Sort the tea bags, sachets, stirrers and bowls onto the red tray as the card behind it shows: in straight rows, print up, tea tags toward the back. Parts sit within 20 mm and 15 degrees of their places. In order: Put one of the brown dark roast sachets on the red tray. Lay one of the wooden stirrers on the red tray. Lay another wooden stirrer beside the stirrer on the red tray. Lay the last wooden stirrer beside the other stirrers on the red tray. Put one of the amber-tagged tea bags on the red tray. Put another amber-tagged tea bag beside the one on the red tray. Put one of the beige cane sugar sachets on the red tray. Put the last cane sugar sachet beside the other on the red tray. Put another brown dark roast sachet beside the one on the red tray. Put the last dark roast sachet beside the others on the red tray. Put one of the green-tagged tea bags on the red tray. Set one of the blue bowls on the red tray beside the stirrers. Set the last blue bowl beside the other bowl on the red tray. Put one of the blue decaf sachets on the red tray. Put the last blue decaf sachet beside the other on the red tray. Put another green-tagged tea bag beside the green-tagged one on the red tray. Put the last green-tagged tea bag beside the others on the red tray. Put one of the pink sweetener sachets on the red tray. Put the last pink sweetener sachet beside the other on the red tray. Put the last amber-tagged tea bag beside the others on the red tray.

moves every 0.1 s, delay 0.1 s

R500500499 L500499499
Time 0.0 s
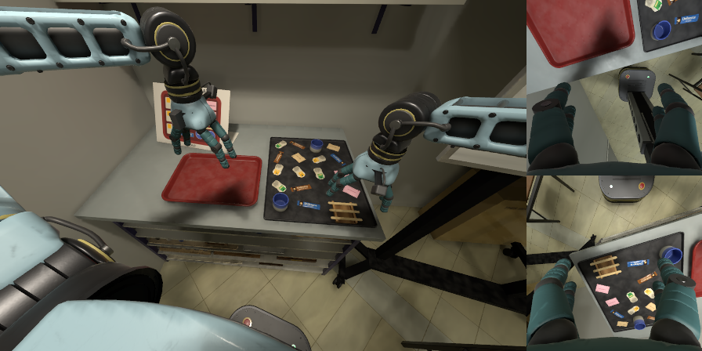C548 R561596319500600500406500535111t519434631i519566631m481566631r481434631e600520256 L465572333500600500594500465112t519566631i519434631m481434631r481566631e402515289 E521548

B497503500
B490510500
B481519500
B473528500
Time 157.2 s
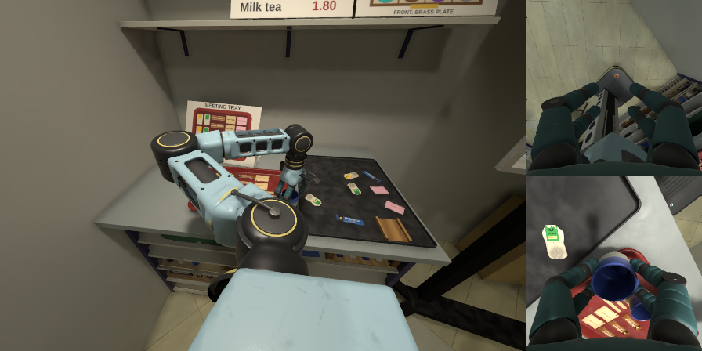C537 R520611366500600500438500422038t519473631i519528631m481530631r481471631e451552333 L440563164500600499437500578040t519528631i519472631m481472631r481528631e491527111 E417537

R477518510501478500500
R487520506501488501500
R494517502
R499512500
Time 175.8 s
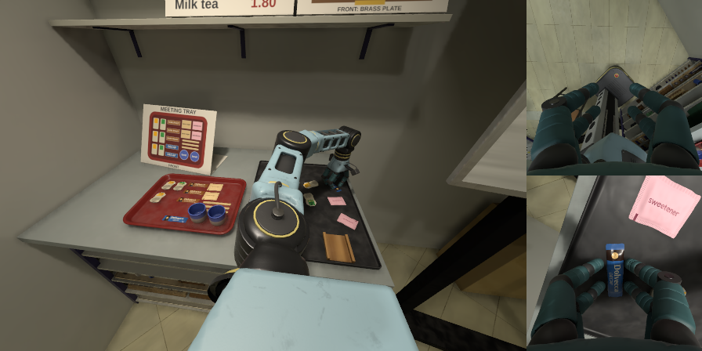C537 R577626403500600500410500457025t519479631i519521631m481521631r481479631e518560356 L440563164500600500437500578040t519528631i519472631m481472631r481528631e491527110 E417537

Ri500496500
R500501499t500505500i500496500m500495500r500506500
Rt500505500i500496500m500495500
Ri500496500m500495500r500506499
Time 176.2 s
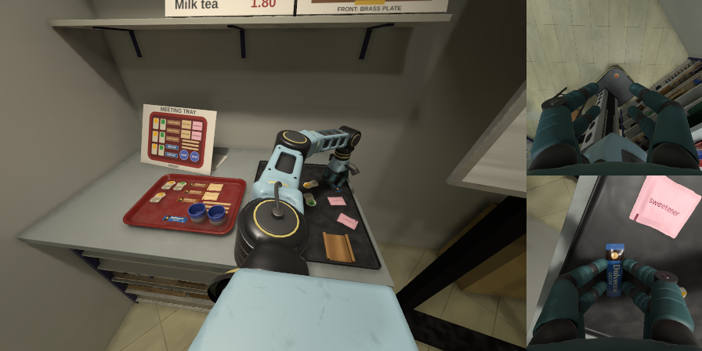C537 R577626403500600501410501457014t519486631i519516631m481515631r481482632e518560356 L440563164500600500437500578040t519528631i519472631m481472631r481528631e491527110 E417537

R499501499t500499500i500501500m500498500r500507499
Rm500501500r500507499
Rt500503499i500496499m500496498r500505498
Rt500507498i500491497m500491497r500509497
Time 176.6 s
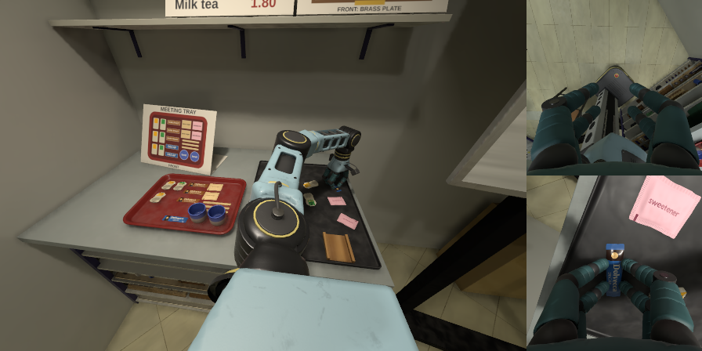C537 R577626403500600500409501457015t519485631i519516631m481514631r481485632e518560356 L440563164500600500437500578040t519528631i519472631m481472631r481528631e491527111 E417537

hold
R499497499t500506498i500491497m500491497r500509497
R499494499r500507497
R500487499
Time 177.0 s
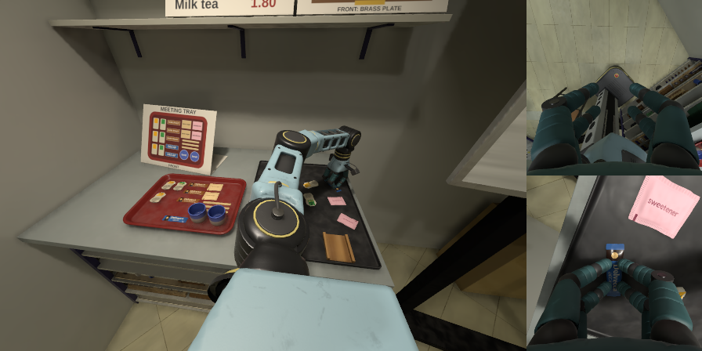C537 R577625403500600500409500458006t519490630i519512630m481510630r481489630e518560356 L440563164500600499437500578040t519528631i519472631m481472631r481528631e491527110 E417537

R500481499
R500476499
R499475500
R499481500
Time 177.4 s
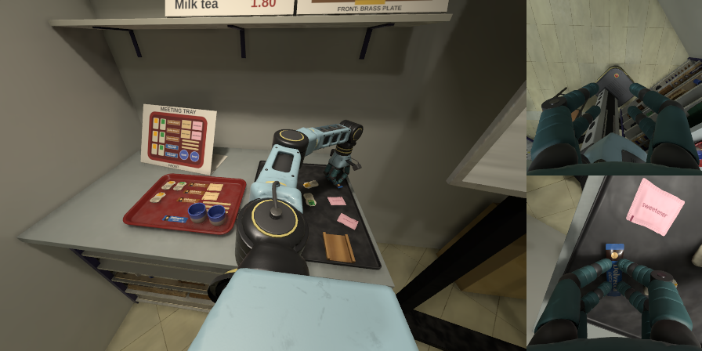C537 R577618403500600500410500457006t519490630i519511630m481510630r481489630e517559356 L440563164500600499437500578040t519528631i519472631m481472631r481528631e491527110 E417537

R500490499
hold
hold
R500499499
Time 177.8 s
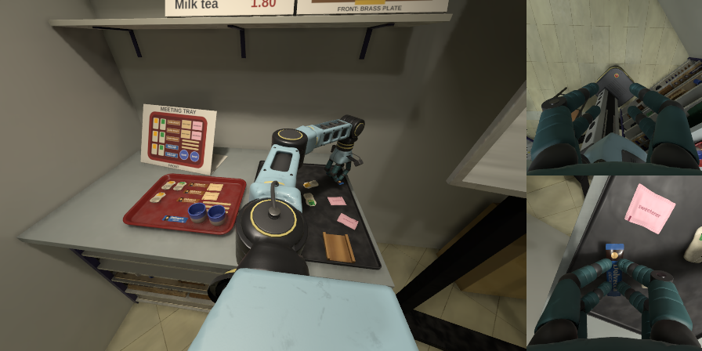C537 R577616403500600500410500457006t519490630i519511630m481510630r481489630e517559356 L440563164500600500437500578040t519528631i519472631m481472631r481528631e491527110 E417537

hold
R499499493
R498499483
R496499468
R494498454
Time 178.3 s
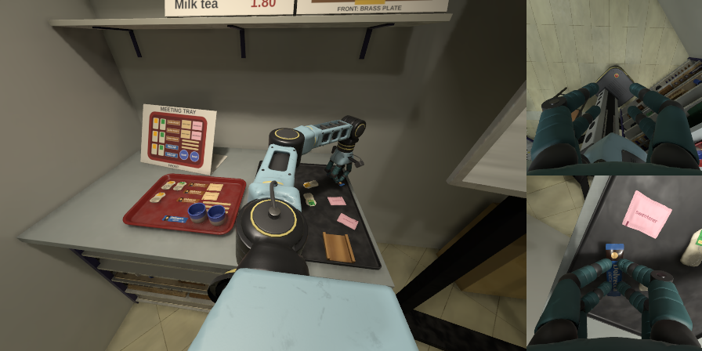C537 R577616398500600501409500457006t519490630i519511630m481510630r481489630e512558357 L440563164500600499437500578040t519528631i519472631m481472631r481528631e491527110 E417537

R492498447
R493498447
R493499453
R495499461e483502501
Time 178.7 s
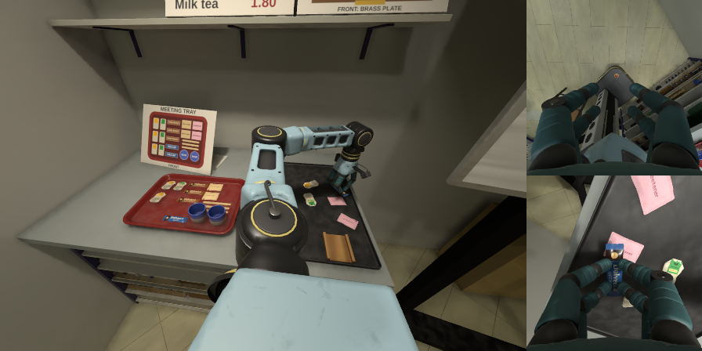C537 R574615380500600502409501457006t519490630i519511630m481510630r481489630e502557358 L440563164500600499437500578040t519528631i519472631m481472631r481528631e491527110 E417537

R496500469
R497500478
R498500485
hold
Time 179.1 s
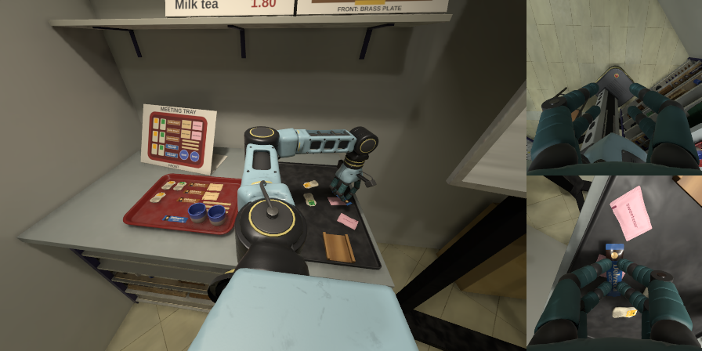C537 R574615372500600501409501457006t519490630i519511630m481510630r481489630e499558357 L440563164500600499437500578040t519528631i519472631m481472631r481528631e491527110 E417537

R500499496499500500500
hold
hold
hold
B500504500
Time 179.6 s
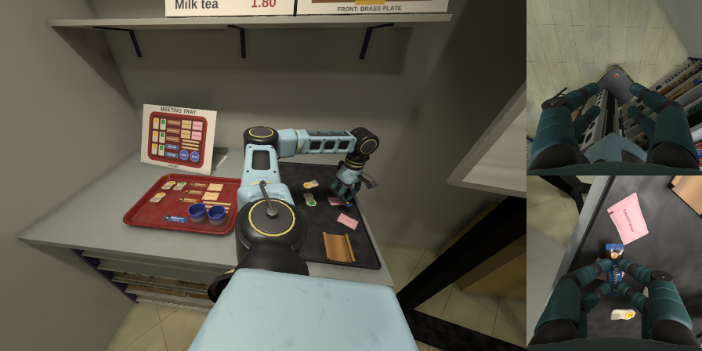C537 R574615372500600500409500457006t519490630i519511630m481510630r481489630e499558357 L440563164500600500437500578040t519528631i519472631m481472631r481528631e491527110 E417537

B500517499
B499532499
B499543499
B499545498
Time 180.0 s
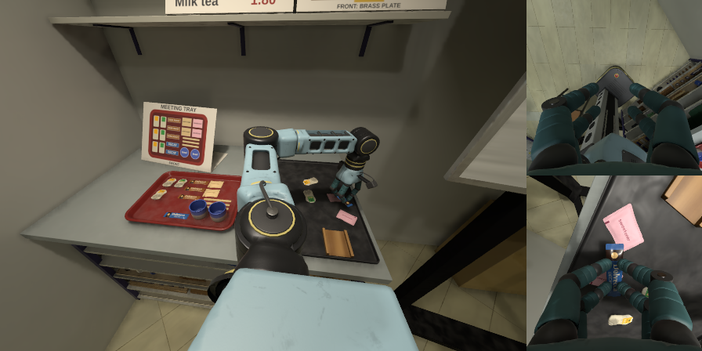C537 R573615371500600500409500457006t519490630i519511630m481510630r481489630e498558356 L440563163500600499437500577040t519528631i519472631m481472631r481528631e491528109 E417537

B500538498
R500503504 B500523499
hold
hold
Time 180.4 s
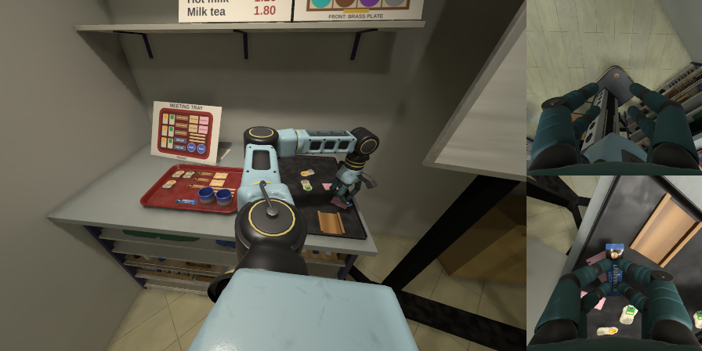C536 R574615373500600500409501457006t519490630i519511630m481510630r481489630e499558359 L440564165500600500437500578040t519528631i519472631m481472631r481528631e491527113 E417537

hold
hold
hold
hold
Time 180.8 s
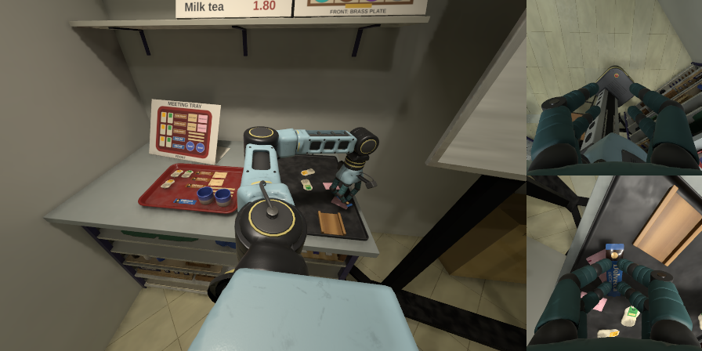C537 R574615372500600500409500457006t519490630i519511630m481510630r481489630e499558357 L440563164500600500437500578040t519528631i519472631m481472631r481528631e491527110 E417537

hold
hold
hold
hold
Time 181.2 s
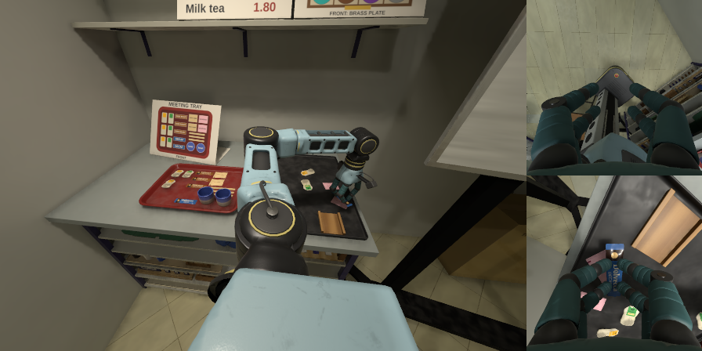C537 R574615372500600500409500457006t519490630i519511630m481510630r481489630e499558357 L440563164500600499437500578040t519528631i519472631m481472631r481528631e491527110 E417537

hold
R500487499
R499472500500497501500
R493454504500486501500
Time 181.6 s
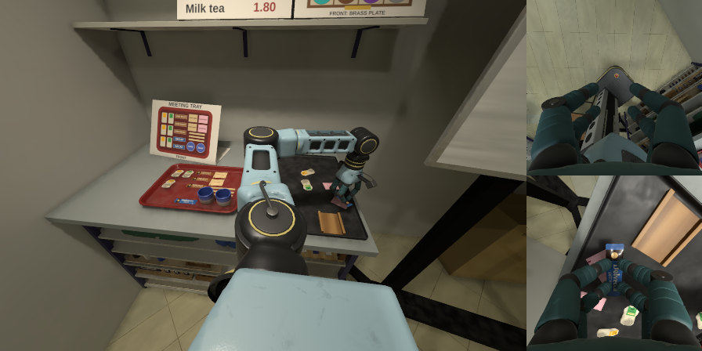C537 R573613372500600500410500457005t519490630i519511630m481510630r481489630e499558357 L440563164500600500437500578040t519528631i519472631m481472631r481528631e491527110 E417537

R483444509500474500500
R466449518500464500500
R450462526500458500500
R438479531500454501500e456486491
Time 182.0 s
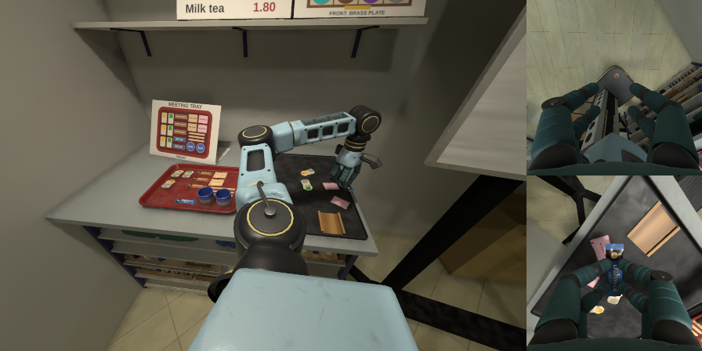C537 R564595377501600500431501427005t519490630i519511630m481510630r481489630e492557357 L440563164500600500437500578040t519528631i519472631m481472631r481528631e491527111 E417537

R433490533500452501500e451484487
R432496531500451501500e450483483
R432497527500451501500e453483480
R433499522500451501500e456486478
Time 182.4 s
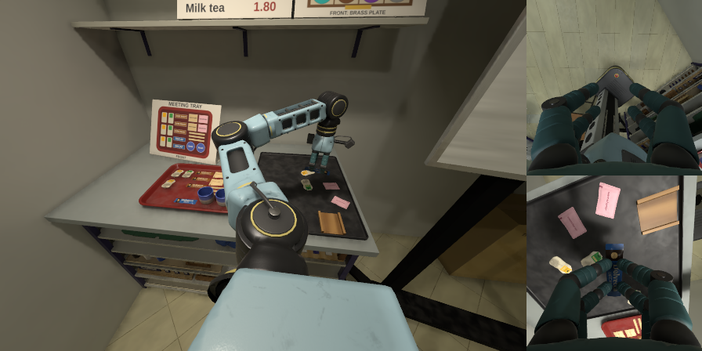C537 R541593388501600500482500402005t519490630i519511630m481510630r481489630e475552351 L440563164500600499437500578040t519528631i519472631m481472631r481528631e491527110 E417537

R434499519501451501500e460489477
R435499515501451501500e463493476
R435499511500451501500e465496475
R435499507500452500500e467498474
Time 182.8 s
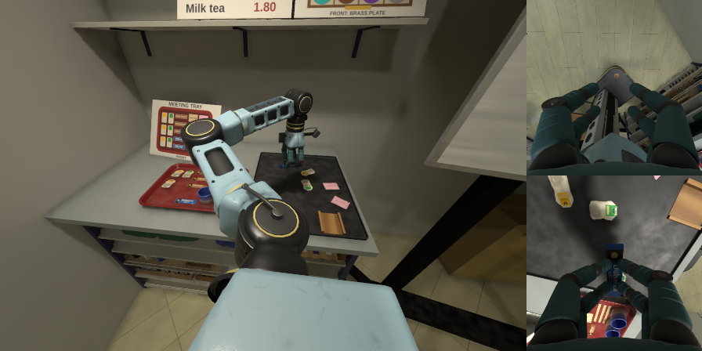C537 R521593393500600500533500406005t519490630i519511630m481510630r481489630e462549343 L440563164500600499437500578040t519528631i519472631m481472631r481528631e491527110 E417537

R436499504500452500500e469499473
R436499500500452501500
R437499497500451501500
R437499494500451501500
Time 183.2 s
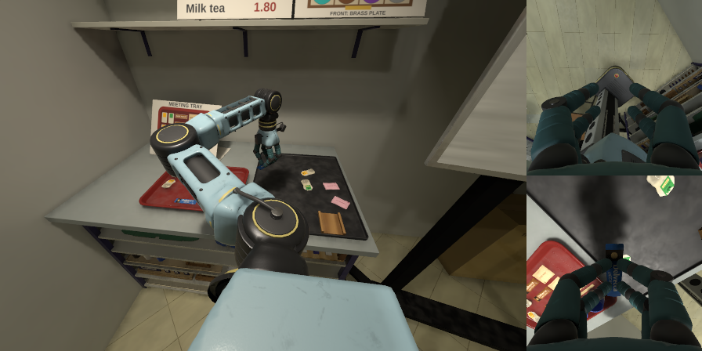C537 R498593395501600500580500440005t519490630i519511630m481510630r481489630e452549333 L440563164500600499437500578040t519528631i519472631m481472631r481528631e491527110 E417537

R437499492500451501500
R436499492500452501500
R435499492500452501500
R434499493500452500500
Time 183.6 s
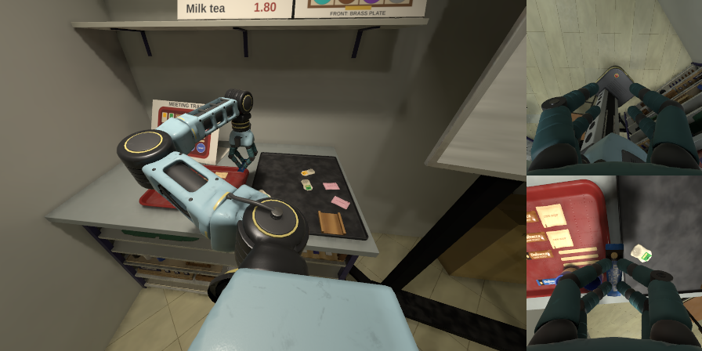C537 R473593392500600501600500501005t519490630i519511630m481510630r481489630e444548322 L440563164500600499437500578040t519528631i519472631m481472631r481528631e491527110 E417537

R433499494499451500500
R432500495499451500500e491503481
R431501495500451501500
R430509496500452501500
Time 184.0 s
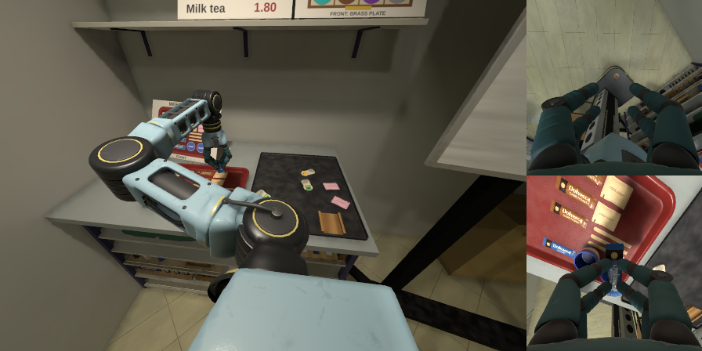C537 R449593390501600500582499557005t519490630i519511630m481510630r481489630e441548315 L440563164500600500437500578040t519528631i519472631m481472631r481528631e492527110 E417537

R432518496500452501500
R442535497500454501500
R456549498500458501500
R473555499500464502500
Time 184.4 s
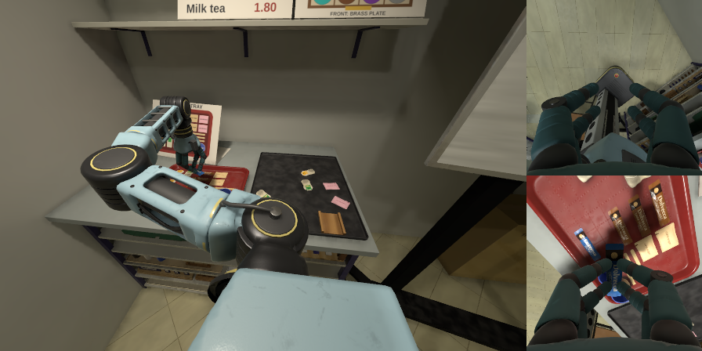C537 R430600389501600500546499589005t519490630i519511630m481510630r481489630e440553314 L440563164500600500437500578040t519528631i519472631m481472631r481528631e492527110 E417537

R487554500500470502500
R496547500500478502500e500525502
R500539500500485501500e501524501
R501529500
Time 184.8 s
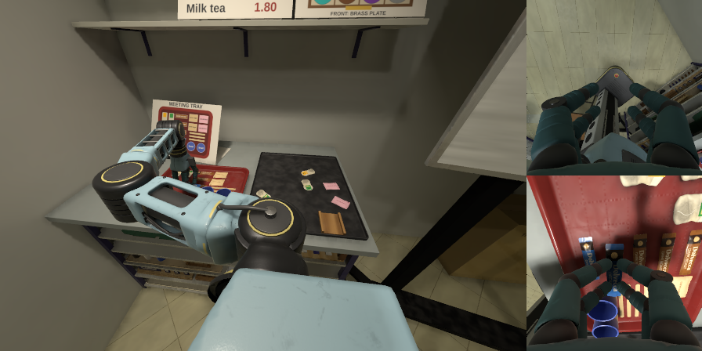C537 R425619389500600500511500599005t519490630i519511630m481510630r481489630e440561314 L440563164500600500437500578040t519528631i519472631m481472631r481528631e492527110 E417537

R501520500
R501512500
hold
Rt500501500i500497499m500497499r500503499
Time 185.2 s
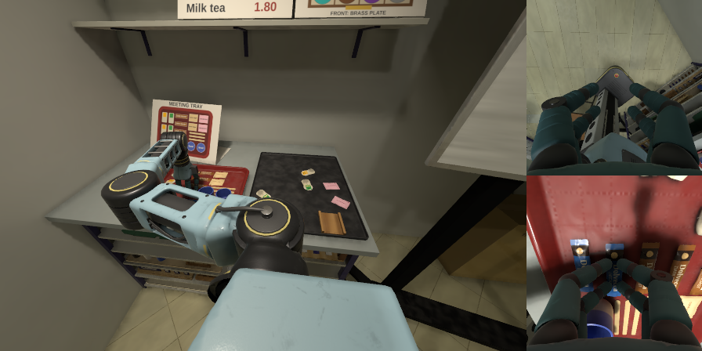C537 R425625389500600500508500600005t519490630i519511630m481510630r481489630e440564314 L440563164500600500437500578040t519528631i519472631m481472631r481528631e492527110 E417537

R501500500t500495500i500503500m500503500r500497500
R501500500500499500500t500492501i500507501m500508501r500492501
Rt500491501i500508501m500509501r500492501
Rt500495501
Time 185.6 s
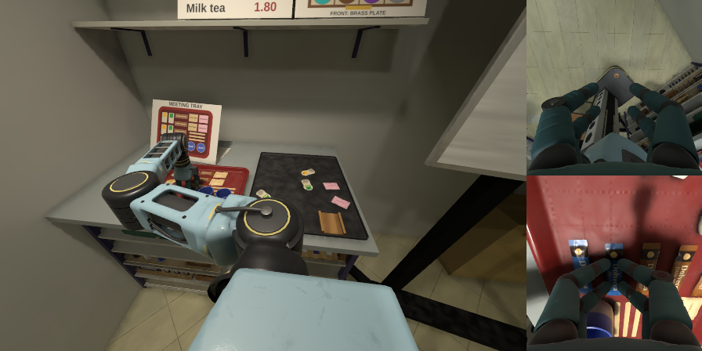C537 R425625389500600500508500600017t519483631i519516630m481516631r481484631e440564314 L440563164500600500437500578040t519528631i519472631m481472631r481528631e492527110 E417537

hold
Rm500501500
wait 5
R502499500
hold
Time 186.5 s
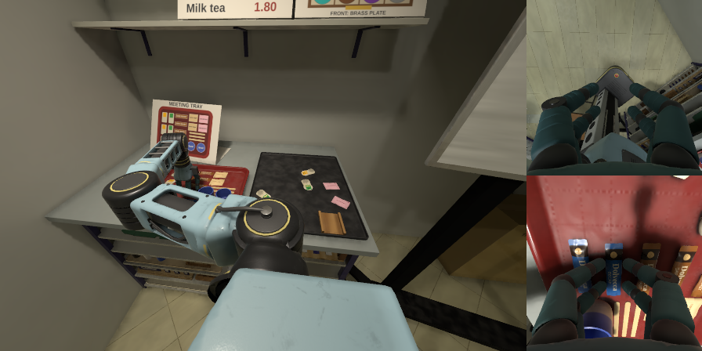C537 R425625389500600500508500600022t519481631i519519631m481519631r481481631e440564314 L440563164500600500437500578040t519528631i519472631m481472631r481528631e492527110 E417537

hold
hold
R501491500
R501480499
R501468499
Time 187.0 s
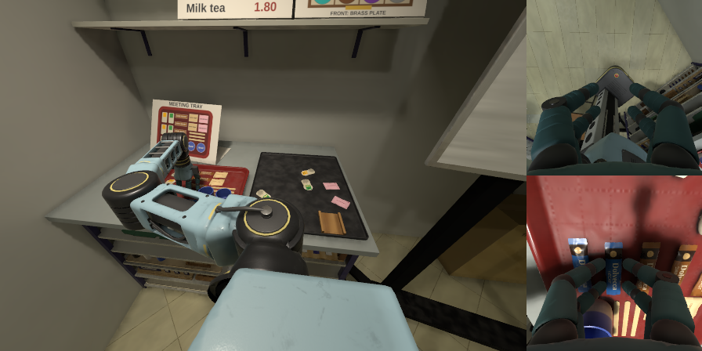C537 R425623389500600500508500600022t519481631i519519631m481519631r481481631e440563314 L440563164500600500437500578040t519528631i519472631m481472631r481528631e492527110 E417537

R501460499
R500459500
R501464500
R501473500
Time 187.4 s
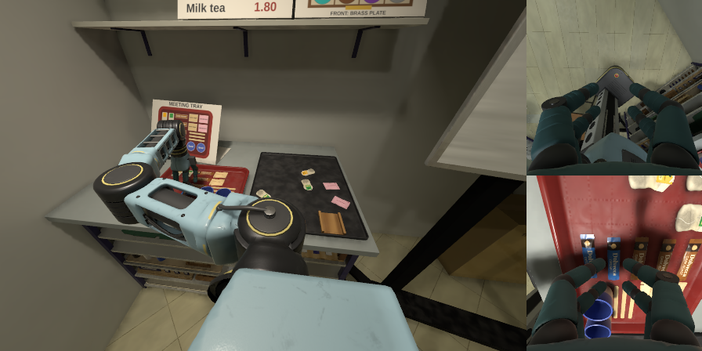C537 R425610389500600500508500600022t519481631i519519631m481519631r481481631e439557314 L440563164500600500437500578040t519528631i519472631m481472631r481528631e492527111 E417537

R501481499
R501489500
hold
hold
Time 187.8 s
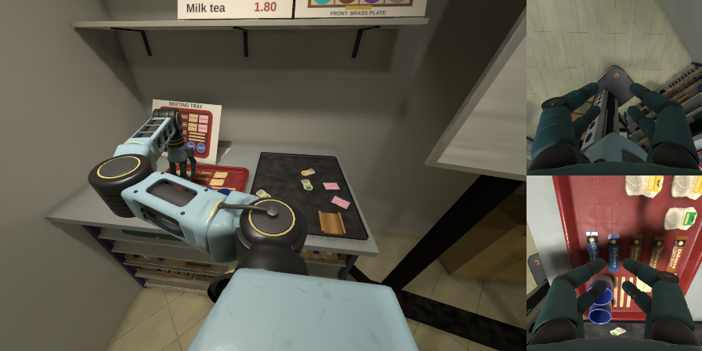C537 R425605389500600500508500600022t519481631i519519631m481519631r481481631e440554314 L440563164500600500437500578040t519528631i519472631m481472631r481528631e492527111 E417537

hold
hold
R504500501500502500500e501495501
R509501503500505499500e502486503
R515502505499507498500e507470507
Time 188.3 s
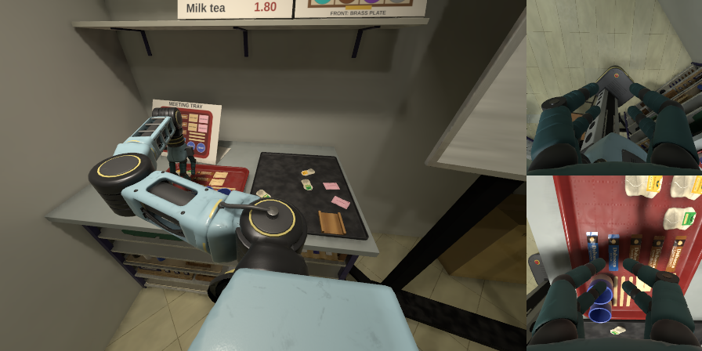C537 R426605389500600500510500600022t519481631i519519631m481519631r481481631e440553314 L440563164500600500437500578040t519528631i519472631m481472631r481528631e492527110 E417537

R515503504498506498500e512457510
R507502500499502499500e517450511
R495499496500497500500e520451509
R487496494502493502500e520457507
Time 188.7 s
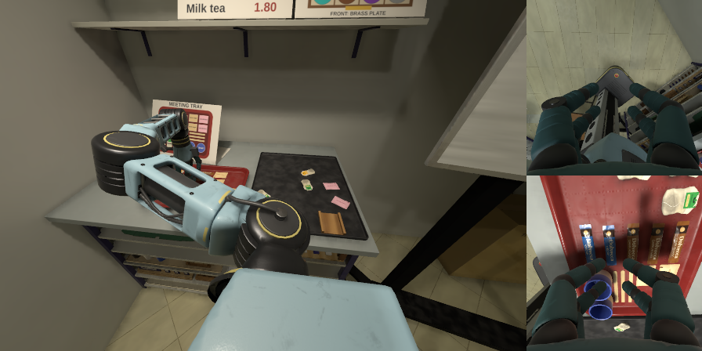C537 R429606390502600498514502599022t519481631i519519631m481519631r481481631e445537318 L440563164500600500437500578040t519528631i519472631m481472631r481528631e492527110 E417537

R486494495502493502500e515471505
Re509485503
hold
hold
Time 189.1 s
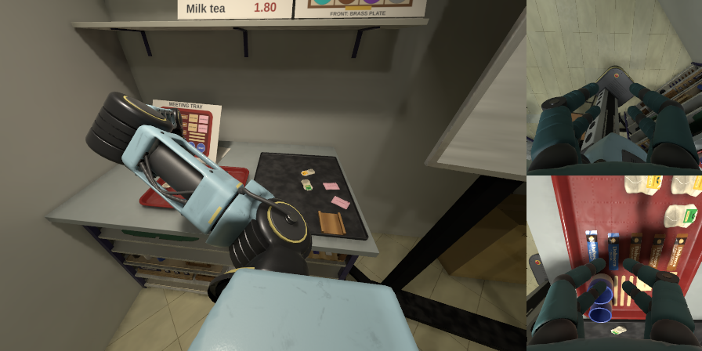C537 R425605389500600500508500600022t519481631i519519631m481519631r481481631e449530319 L440563164500600500437500578040t519528631i519472631m481472631r481528631e492527110 E417537

hold
hold
R502487500t500488500i500512500m500512500r500488500
R507475500501501501500
